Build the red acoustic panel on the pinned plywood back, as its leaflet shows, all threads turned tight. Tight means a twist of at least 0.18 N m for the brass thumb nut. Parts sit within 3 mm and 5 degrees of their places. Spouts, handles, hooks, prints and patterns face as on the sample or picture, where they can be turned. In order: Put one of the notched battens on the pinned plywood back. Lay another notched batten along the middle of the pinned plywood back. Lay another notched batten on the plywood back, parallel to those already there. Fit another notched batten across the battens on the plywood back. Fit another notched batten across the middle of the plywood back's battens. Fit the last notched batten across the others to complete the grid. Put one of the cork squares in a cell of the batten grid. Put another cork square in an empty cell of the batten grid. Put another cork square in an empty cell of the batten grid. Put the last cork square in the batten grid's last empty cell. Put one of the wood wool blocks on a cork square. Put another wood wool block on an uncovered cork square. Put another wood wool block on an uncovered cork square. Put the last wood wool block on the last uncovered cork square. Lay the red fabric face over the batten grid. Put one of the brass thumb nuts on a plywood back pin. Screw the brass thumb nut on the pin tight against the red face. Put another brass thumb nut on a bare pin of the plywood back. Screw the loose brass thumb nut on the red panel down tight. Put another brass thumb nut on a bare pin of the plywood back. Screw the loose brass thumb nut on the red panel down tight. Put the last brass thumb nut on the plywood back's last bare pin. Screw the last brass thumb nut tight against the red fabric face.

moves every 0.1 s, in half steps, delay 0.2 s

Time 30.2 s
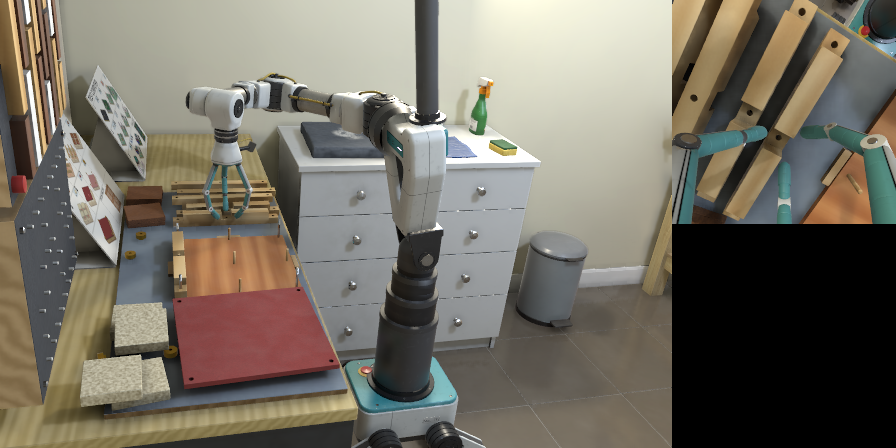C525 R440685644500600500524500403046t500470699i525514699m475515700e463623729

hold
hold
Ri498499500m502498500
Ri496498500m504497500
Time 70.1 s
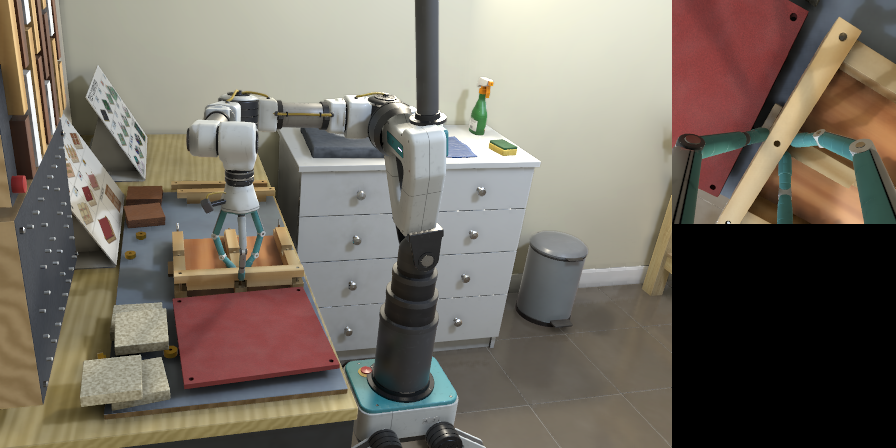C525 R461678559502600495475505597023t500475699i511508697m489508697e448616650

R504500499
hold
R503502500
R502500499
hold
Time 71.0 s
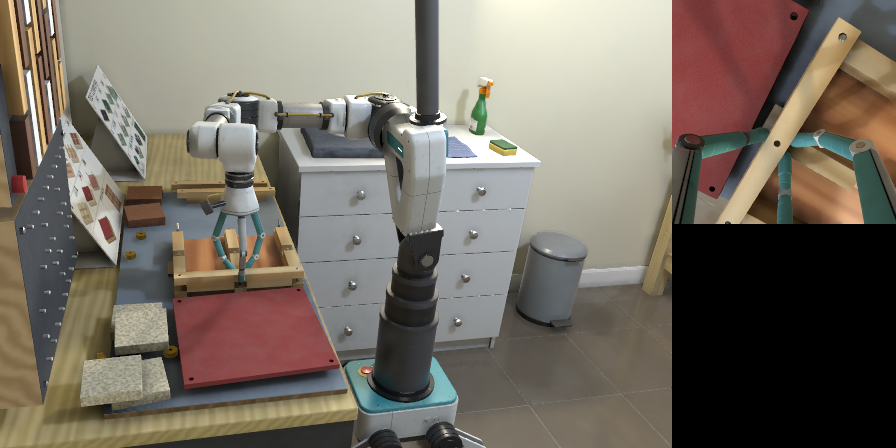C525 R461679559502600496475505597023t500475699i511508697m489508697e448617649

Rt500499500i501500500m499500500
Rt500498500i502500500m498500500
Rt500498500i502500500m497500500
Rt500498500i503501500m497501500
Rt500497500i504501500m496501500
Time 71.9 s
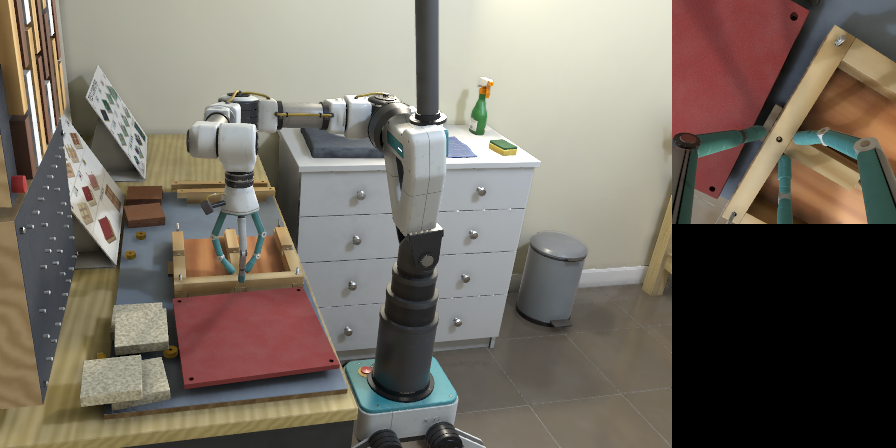C525 R461679559502600495475505597037t500469699i518512698m481512698e448617649

hold
hold
Ri501500500
hold
R503500500
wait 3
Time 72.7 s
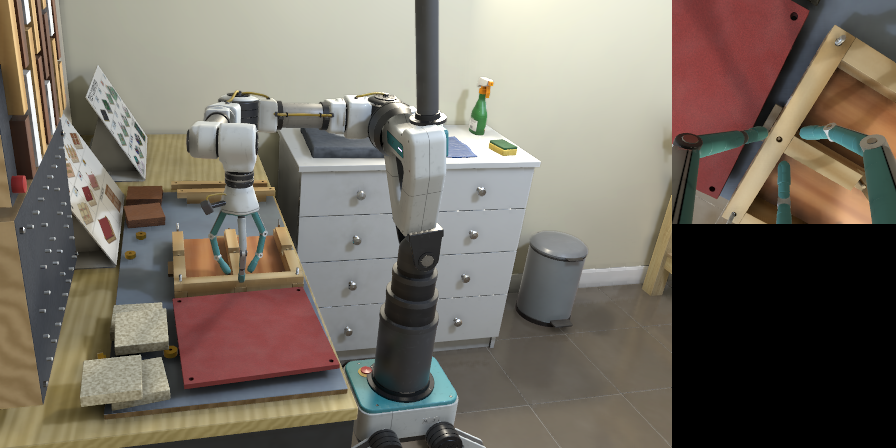C525 R461679559502600495475505597043t500472699i525514699m476514699e448617650

R503478500
R501458504t500499500i501501500m498501500
R496438529
R489434561502500499500
R481448596
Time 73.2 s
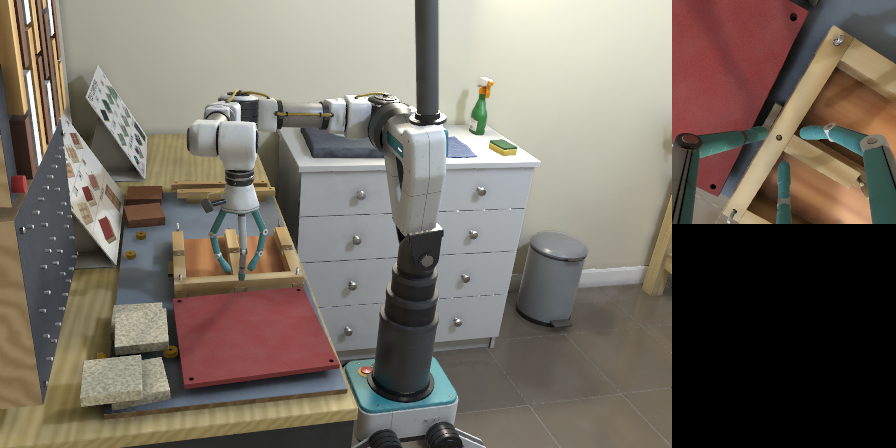C525 R461676559502600495475505597045t500471699i525515699m475514699e448615650

R474470621503500500500
R472488635
R469494641
R470498642503502500500
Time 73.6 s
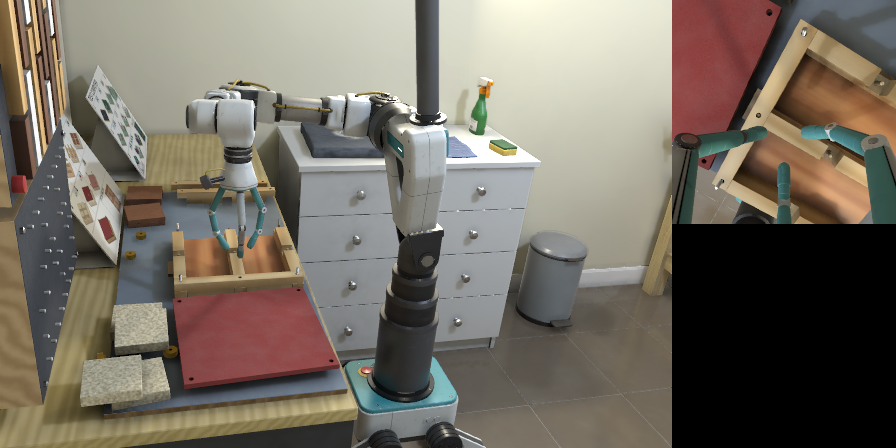C525 R458668574502600496475505597046t500471699i525515699m474515699e445612666

R470498642
R472498644
R472498644503500500500
R472498644
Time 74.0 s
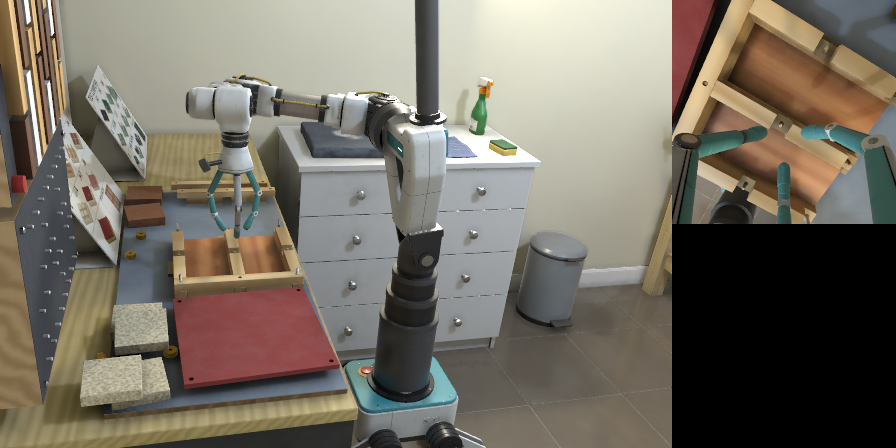C525 R453668596501600496476504597046t500471699i525515699m474515699e446614688

R470498642504500502500
R470498642e550506635
R470498642e558500629
R470498642503502500500
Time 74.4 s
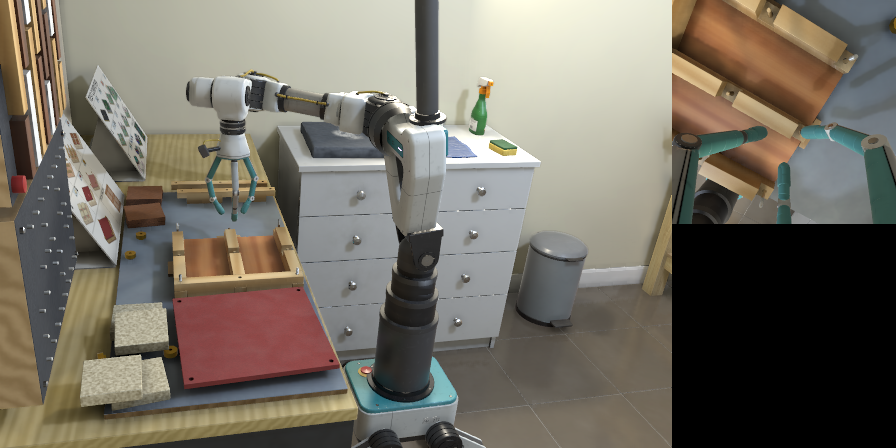C525 R448668618501600497476503597046t500471699i525515699m474515699e452616709

R470498642
R470498642503502500500
R470498642
R470496642
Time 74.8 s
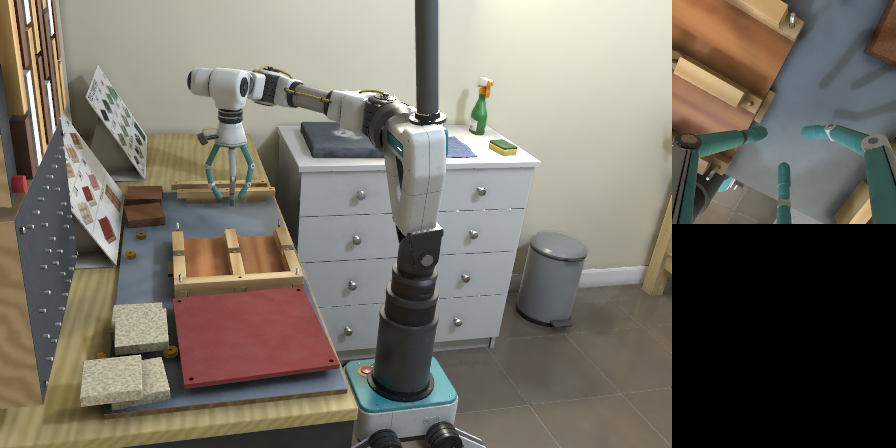C525 R443668641501600498477502597046t500471699i525515699m474515699e463616728

R472498644503500500500
R470498642504500502500
R472500638
R475512620
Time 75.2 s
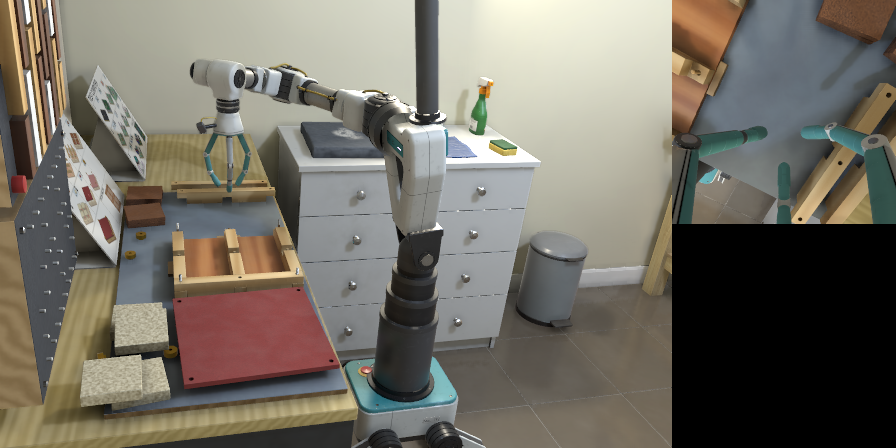C525 R438668663501600498477502597046t500471699i525515699m474515699e476617743

R481528596503502500500
R489544564
R494550536
R499538514
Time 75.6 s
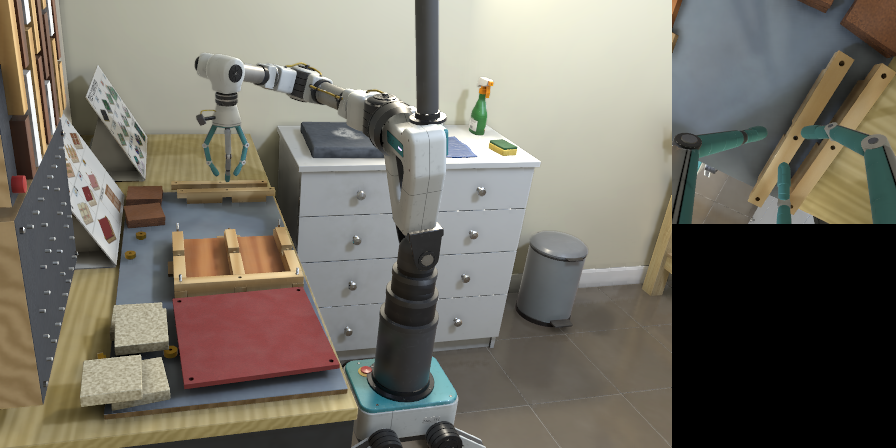C525 R434671681500600500477501597046t500471699i525515699m474515699e486619751

R501522504
hold
hold
hold
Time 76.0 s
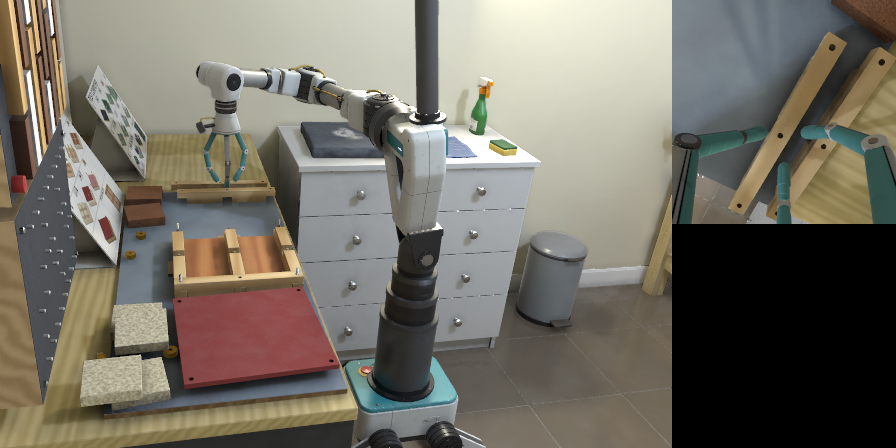C525 R433677685500600500478500597046t500471699i525515699m474515699e488620753

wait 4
R502496499
hold
hold
R502510499500498500500
R503526500
R503538500
R503540500
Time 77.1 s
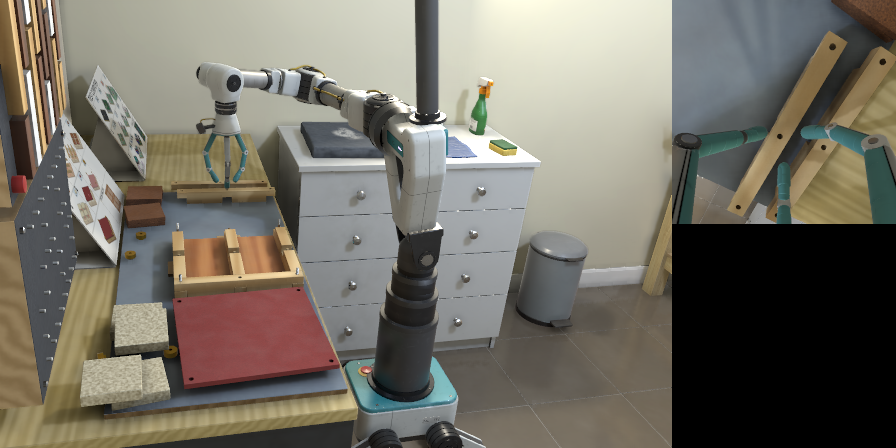C525 R433678685500600500477500597046t500471699i525515699m474515699e488620753

R504528499e507500505
R504516499
hold
Rt500502500i498499500m501499500
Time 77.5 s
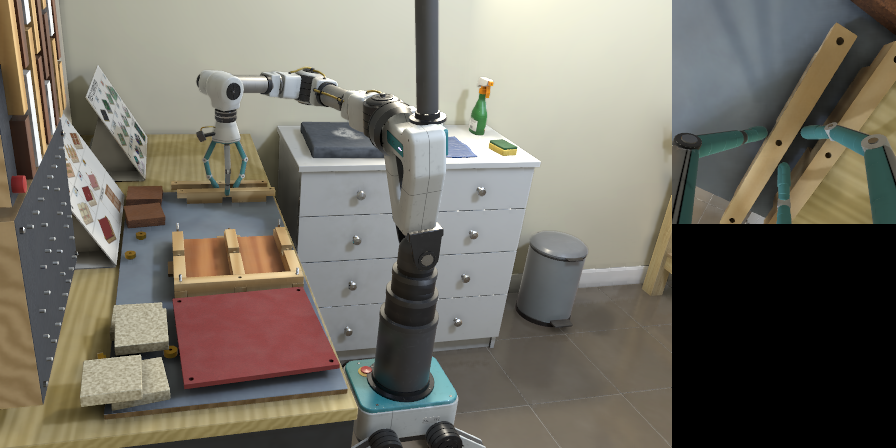C525 R433684685501600500477500597046t500471699i525515699m474515699e489621753

Rt500505500i496497500m503498500
hold
Rt500504500i496498500m503498500
Rt500505500i496498500m503498500
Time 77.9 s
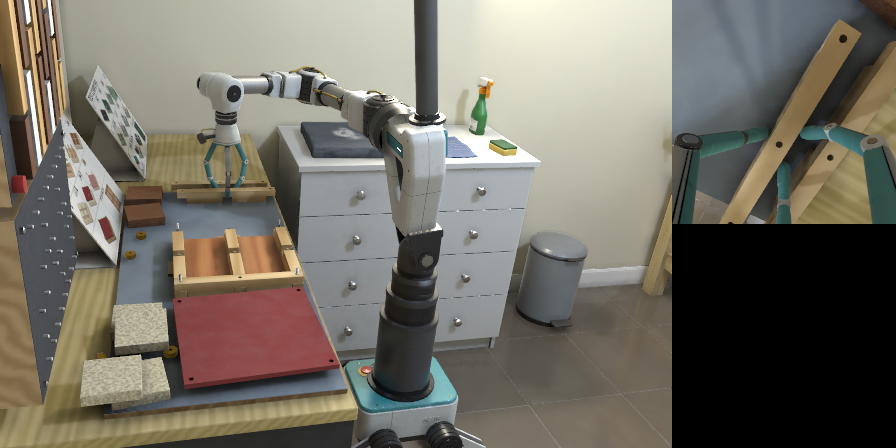C525 R434684685500600500477500597040t500474699i523513699m476514699e489620753

Rt500499500i496497500m503498500
Rt500499500i501500500m503498500
Rm504498501
Rm503498501
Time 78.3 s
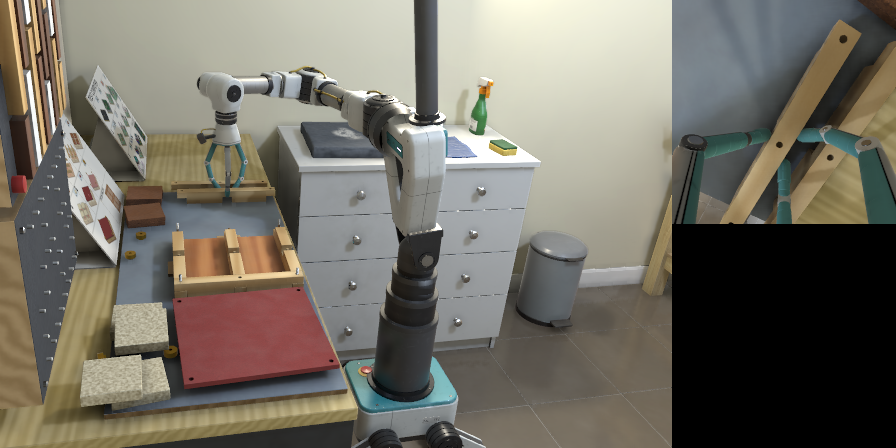C525 R434684685500600500477500597035t500474700i519512700m480512699e489620753

Rm504497500
Rm505496499
Rt500503499i497498499
Rt500509497i490494497m509494496
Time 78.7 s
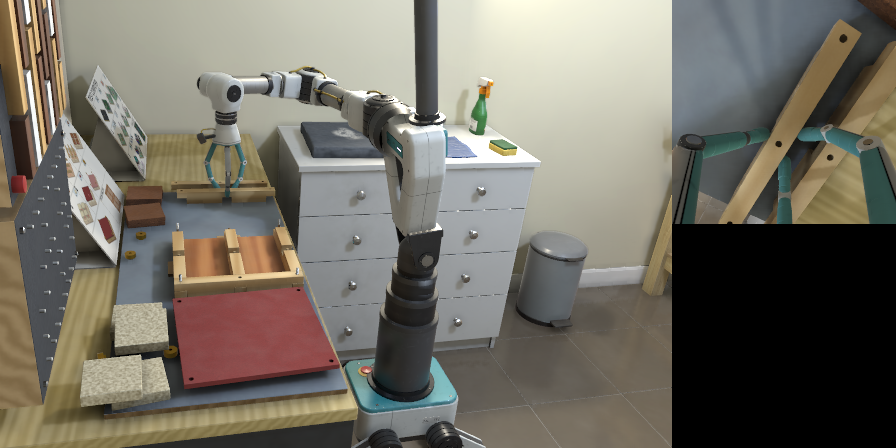C525 R434684685500600500477500597034t500474700i521513700m483511700e489620753

Rt500515496i484490495m514490494
Rt500515496i486491495m514489494
Rt500516496i492491497m509488496
Rt500515496i498491498m504487497
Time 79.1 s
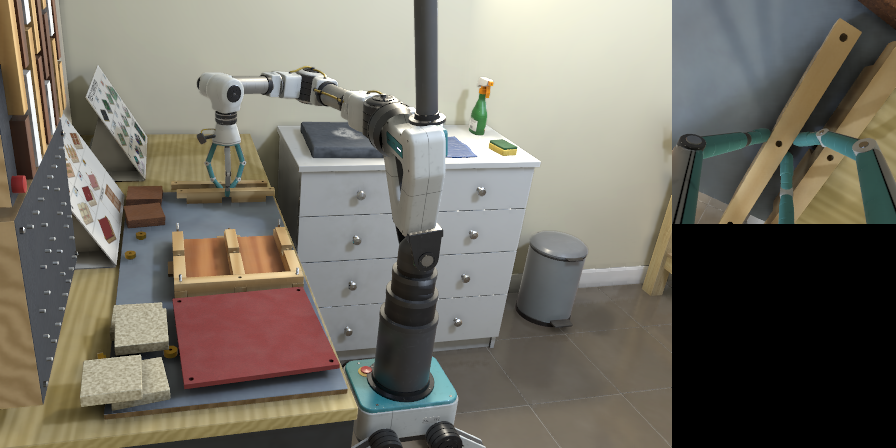C525 R434684685500600500477500597021t500476699i510510697m492510697e489620753

Rm503487497
Ri499490498m502486497
hold
Ri500490499m501486498
R502492499
R502474499i501490499m500485498
R503448497
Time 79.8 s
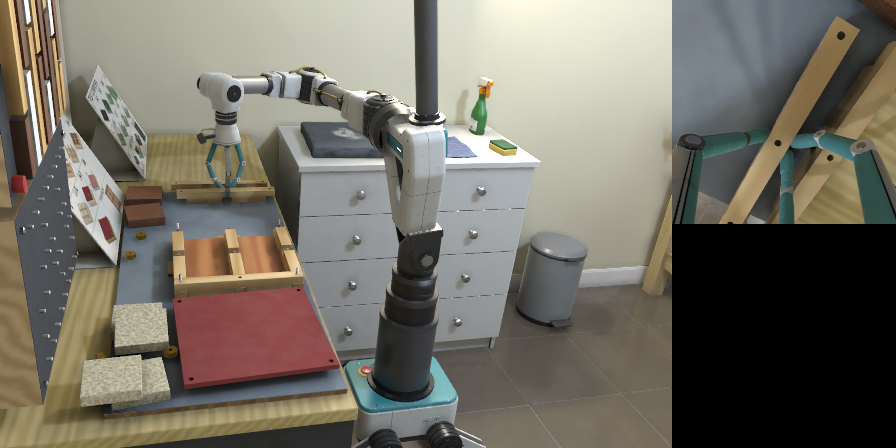C525 R434684685500600500477500597021t500475699i510509697m492509698e489620753

R504412492t500517495i502489498
R506388479
R513394444
R523420405500498500500
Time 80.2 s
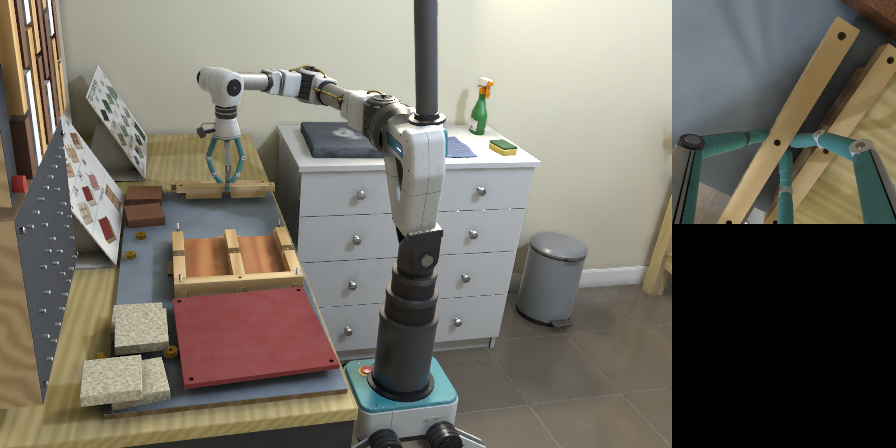C525 R434676685500600500477500597021t500474699i510508697m491508698e487618752

R530452373497498500500i503490499m500487497
R533476355e419486425
R535488348
R536494347497500500500
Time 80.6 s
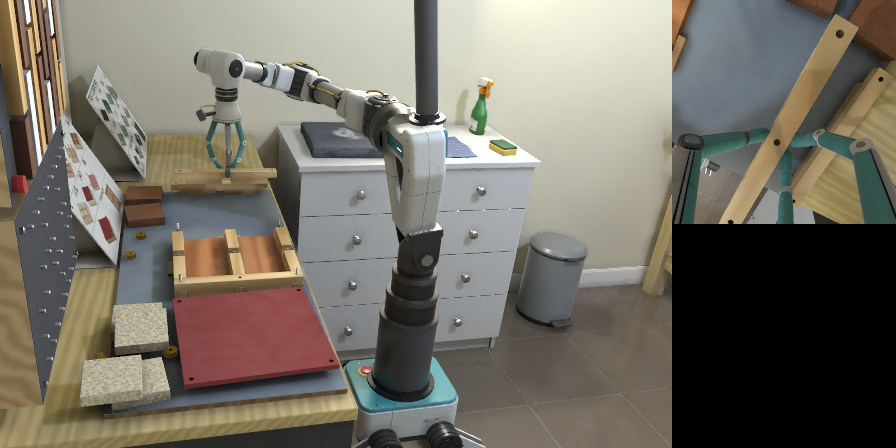C525 R436665671500600499476501597021t500474699i511507697m492508697e476616744

R538498346
R538498346496500498500
R538498346
R537498344e432492382
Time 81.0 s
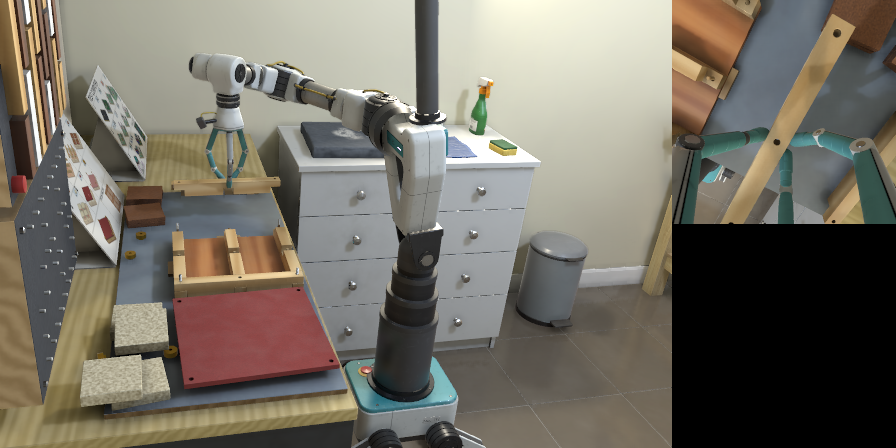C525 R441664648500600499476502597021t500474699i511507697m492507697e463615728

R537498344497500500500
R537498344497500500500
R538496346494500499500
R536498347
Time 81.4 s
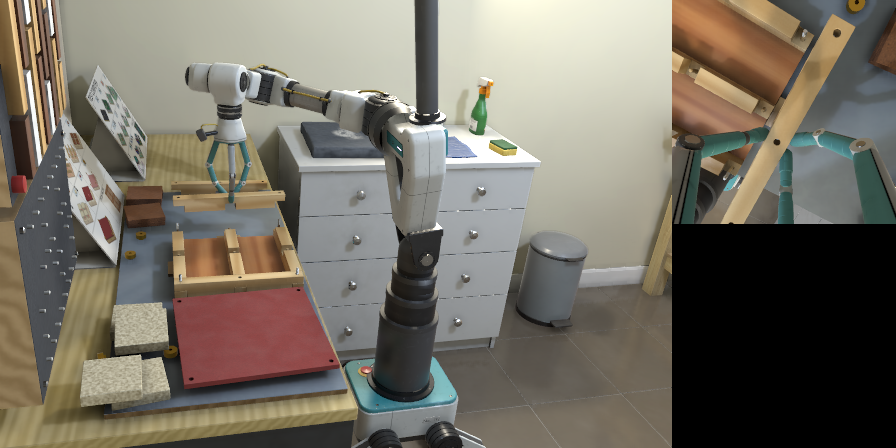C525 R446664624501600497476503597021t500474699i511507697m492507697e452613708

R536502356
R532510369
R524526401497500500500
R517536433
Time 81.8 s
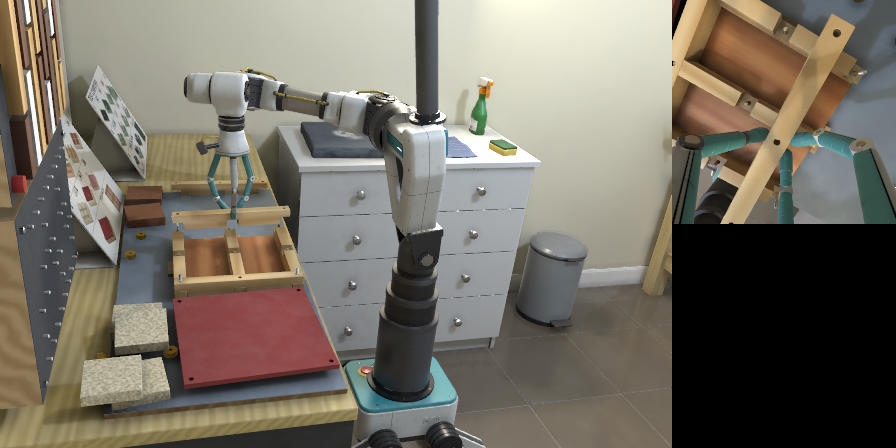C525 R451664600502600496476504597021t500474699i511507697m492507697e446612687

R510532465
hold
hold
hold
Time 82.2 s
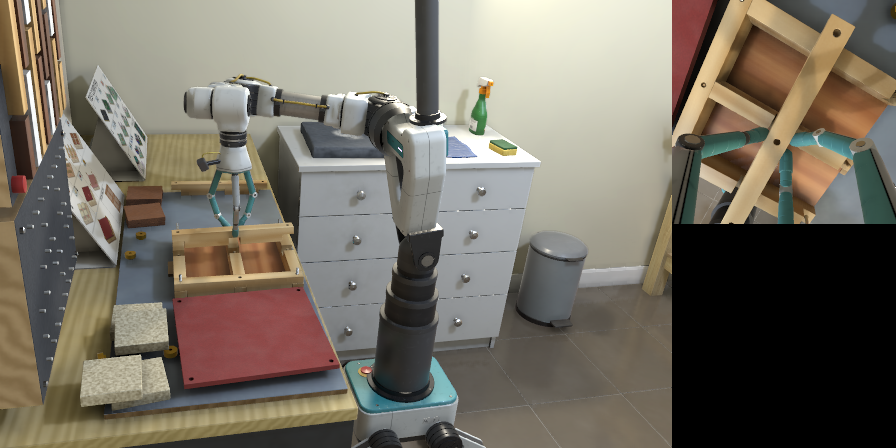C525 R453669590502600495476505597021t500474699i511507697m492507697e445615680

hold
R503506497
R504516499500502500500
R504524499
